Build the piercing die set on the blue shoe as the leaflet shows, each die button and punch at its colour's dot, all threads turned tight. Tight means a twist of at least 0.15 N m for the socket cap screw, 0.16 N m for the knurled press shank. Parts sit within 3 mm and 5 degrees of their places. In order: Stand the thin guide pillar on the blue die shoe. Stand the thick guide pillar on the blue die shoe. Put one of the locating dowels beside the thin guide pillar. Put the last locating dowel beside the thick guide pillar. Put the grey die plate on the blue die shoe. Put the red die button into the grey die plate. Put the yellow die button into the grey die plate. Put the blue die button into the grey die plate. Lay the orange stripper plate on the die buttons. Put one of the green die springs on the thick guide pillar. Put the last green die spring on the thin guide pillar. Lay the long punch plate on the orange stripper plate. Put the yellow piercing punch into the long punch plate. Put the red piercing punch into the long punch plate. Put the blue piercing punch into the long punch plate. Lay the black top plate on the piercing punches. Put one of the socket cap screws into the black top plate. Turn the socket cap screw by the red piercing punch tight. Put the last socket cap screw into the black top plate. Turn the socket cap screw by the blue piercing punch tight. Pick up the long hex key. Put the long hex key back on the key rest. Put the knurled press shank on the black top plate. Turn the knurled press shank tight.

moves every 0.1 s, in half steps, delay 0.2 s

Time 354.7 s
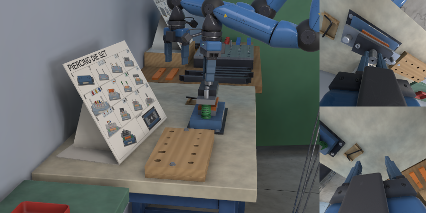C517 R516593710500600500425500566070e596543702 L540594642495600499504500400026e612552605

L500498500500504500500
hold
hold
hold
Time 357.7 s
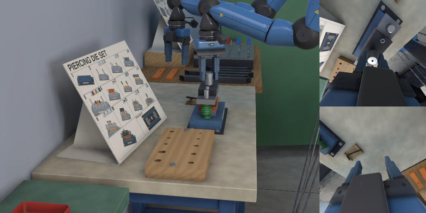C517 R517593710500600500425500566070e596543702 L541594642502600496595499532034e609551607

L500500500500382500500
L501500502500382500500
L501500502500382500500
L501500502500384500500
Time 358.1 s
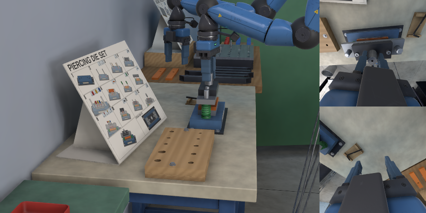C517 R517593710500600500425500566070e596543702 L541594642504600499534500594034e608550607

L501498502500384500500
L500498500500382500500
L500500500500382500500
L500500500501382502500
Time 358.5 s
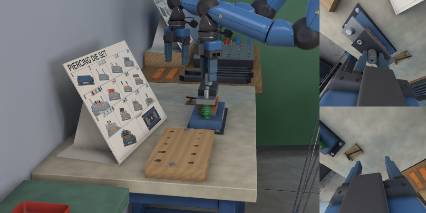C517 R517593710500600500425500566070e596543702 L541594643503600502448500585034e609551606

L498500501501382502500
L498500501500382500500
L500498500500384500500
L499498498500384500500
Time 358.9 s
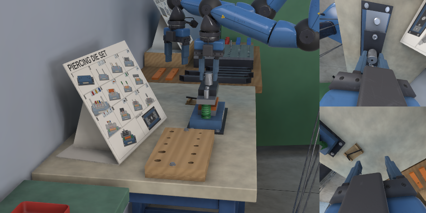C517 R517593710500600500425500566070e596543702 L540594643500600504401499512034e610551605

L499500498500382500500
L500500500500410500466
L500500500500458500500
hold
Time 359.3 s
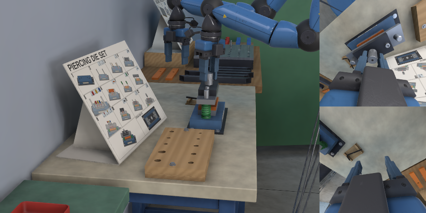C517 R517593710500600500425500566070e596543702 L540594643497600502427499432034e611552605

hold
L500498500501500502500
hold
L500498500500526500500
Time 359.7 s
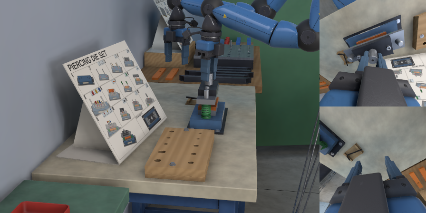C517 R517593710500600500425500566070e596543702 L540594643497600502434499425026e611552605

L501498502500574500500
L503498501500606500500
L502498499500616500500
L500498500500618500500
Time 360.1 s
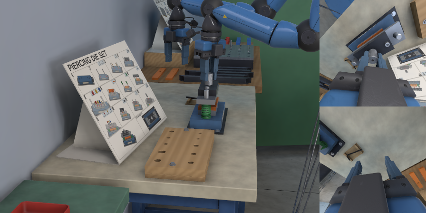C517 R517593710500600500425500566070e596543702 L540594643498600504411500453026e611552605

L500498500500618500500
L500498500501618502500
L499498498501618502500
L499498498500616500500
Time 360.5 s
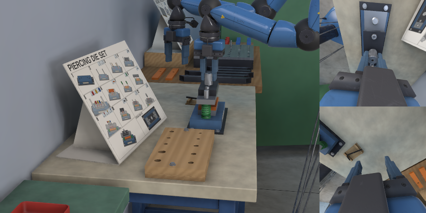C517 R517593710500600500425500566070e596543702 L541594643501600504408500540026e610551605

L497498499500616500500
L497498499501618502500
L497498499501618502500
L497498499501618502500
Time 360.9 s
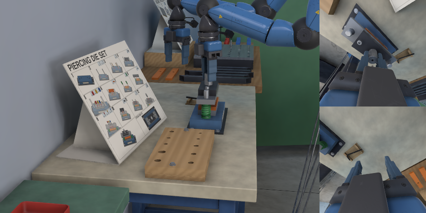C517 R517593710500600500425500566070e596543702 L541594642505600502474500597026e609551606

L497498502501618502500
L497498502501618502500
L497498502500618500500
L497498502500618500500
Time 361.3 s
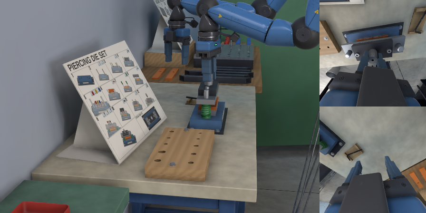C517 R517593710500600500425500566070e596543702 L541594642504600498559499581026e608550607

L498498504502618499500
L498498504503618501500
L498498504501618502500
L499498505500618500500
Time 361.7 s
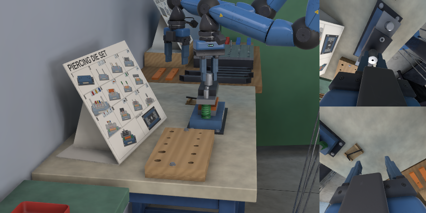C517 R517593710500600500425500566070e596543702 L541594642501600495600499504026e609550607

L499498505500618500500
L500498504500618500500
L500498504500618500500
L500498504499618498500
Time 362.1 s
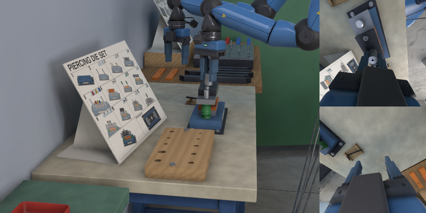C517 R516593710500600500425500566070e596543702 L540594642497600496565499424026e610551606

L502498503499618498500
L502498503500590500500
L501498502500542500500
hold
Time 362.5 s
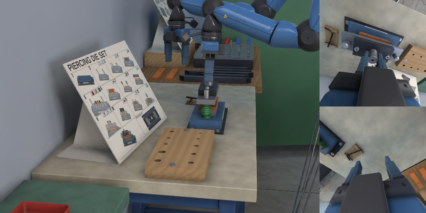C517 R516593710500600500425500566070e596543702 L540594642495600500484499401026e612552605

hold
L501498502500500500510
L501498502500500500508
hold
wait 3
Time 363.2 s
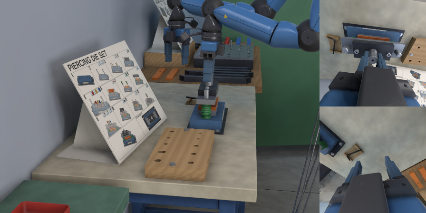C517 R516593710500600500425500566070e596543702 L540594642495600501474499403026e612552605

L502500499499492498500
L501500497499450498500
L501500497500406500500
L502500499500388500500
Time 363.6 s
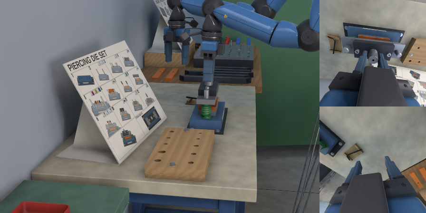C517 R517593710500600500425500566070e596543702 L540594643496600500476499403034e612552605

L502498499500384500500
L500498500500382500500
L502500499500382500500
L502500499500382500500
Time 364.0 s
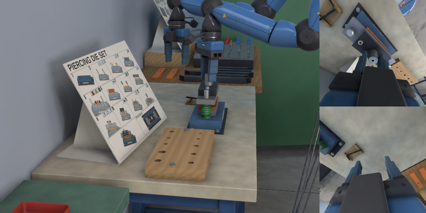C517 R517593710500600500425500566070e596543702 L540594642497600497552499415034e611551606

L502500499500382500500
L502498499500382500500
L503498501500382500500
L501500502499384498500
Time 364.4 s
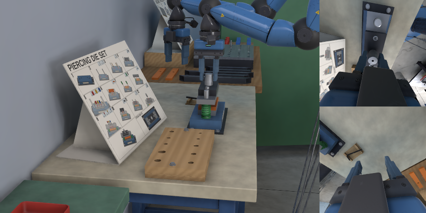C517 R517593710500600500425500566070e596543702 L541594642500600496599499488034e609551607

L501500502499384498500
L500500500500382500500
L500500500500382500500
L503498501500382500500
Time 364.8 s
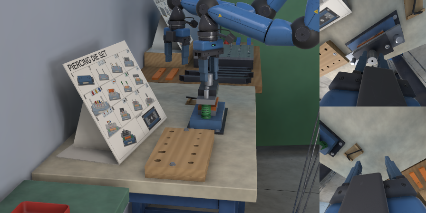C517 R517593710500600500425500566070e596543702 L541594642504600497571499570034e608550607

L501498502500382500500
L501500502500382500500
L501500502500384500500
L500500500500384500500
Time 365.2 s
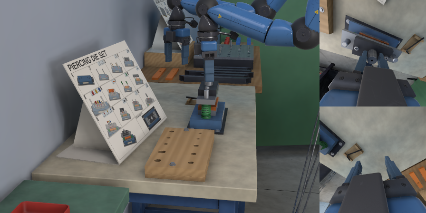C517 R517593710500600500425500566070e596543702 L541594643505600501489499599034e608550606

L498498501500382500500
L498498501500382500500
L500500500500382500500
L499500498498382501500
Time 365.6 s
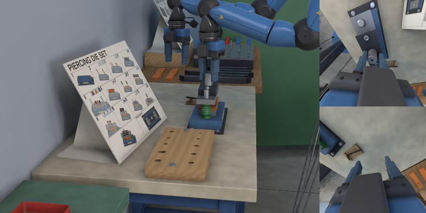C517 R517593710500600500425500566070e596543702 L541594643502600504416500554034e609551605

L499500498498384501500
L500500500500384500500
L500500500501390502466
L500498500501432502500
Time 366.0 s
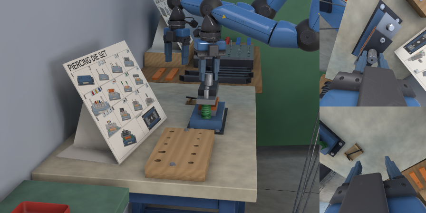C517 R517593710500600500425500566070e596543702 L540594643498600503405499468034e611552605

L500498500500476500500
L500500500
hold
hold
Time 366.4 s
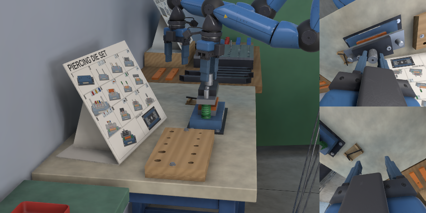C517 R517593710500600500425500566070e596543702 L540594643496600502434499424032e612552605

L500500500500510500500
L501500502500550500500
L501500502500594500500
L501500502500614500500
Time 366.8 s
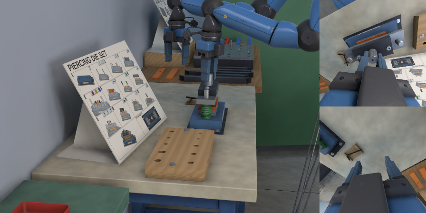C517 R517593710500600500425500566070e596543702 L540594643496600502432499426026e612552605

L500500500500618500500
L500500500500616500500
L500500500500616500500
L500500500500618500500
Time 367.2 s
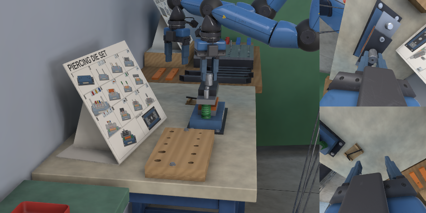C517 R517593710500600500425500566070e596543702 L541594643499600504400499497026e611552605

L500500500500618500500
L499500498500618500500
L497500499500618500500
L497500499500618500500
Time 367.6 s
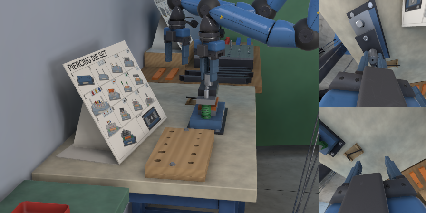C517 R517593710500600500425500566070e596543702 L541594643503600503435500576026e609551605

L498500501501618502500
L498500501501618502500
L497500502500618500500
L497500502500618500500
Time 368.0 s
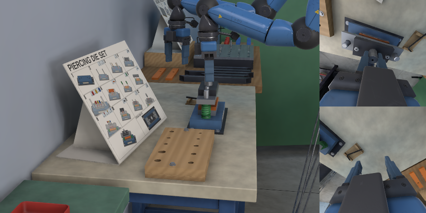C517 R517593710500600500425500566070e596543702 L541594642505600500518499598026e608550606

L497500502501618502500
L497500502501616502500
L498500504500618500500
L498500504500618500500
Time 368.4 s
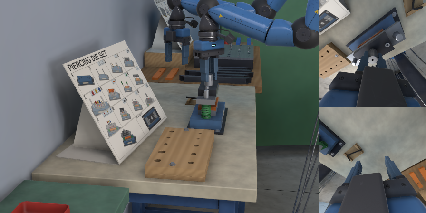C517 R517593710500600500425500566070e596543702 L541594642503600496588499547026e608550607

L498500504500618500500
L499500505500618500500
L500500504500618500500
L499500503500618500500
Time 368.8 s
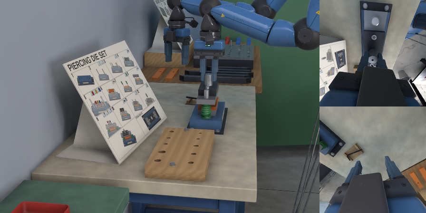C517 R517593710500600500425500566070e596543702 L540594642499600495592499460026e610551607

L499500503500618500500
L499500503499618498500
L499500503500612500500
L497500502500570500500
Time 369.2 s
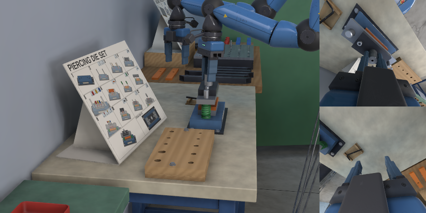C517 R517593710500600500425500566070e596543702 L541594642496600498527499404027e612552606

hold
L498500501498506501500
hold
hold
